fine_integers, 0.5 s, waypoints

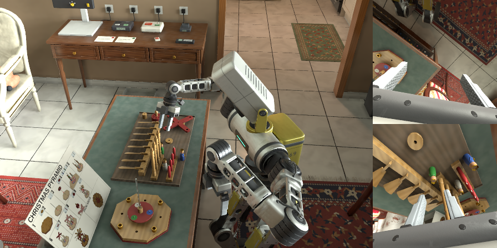R 311 -455 959, 33 27 -90, -62 78 1, 38. L 311 230 1150, 0 0 -100, 0 100 0, 110. Base. Camera 657 1003 2097, -24 -76 -60, -95 32 -2
31133,-45544,95913,-8896,25669,2088,3773,31054,22962,115032,-4,31414,-6,11000,0,0,0

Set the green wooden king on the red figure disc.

33835,-43602,85897,-8841,25729,1990,3773,31058,22965,114983,-5,31417,-3,11000,-22,-2,0
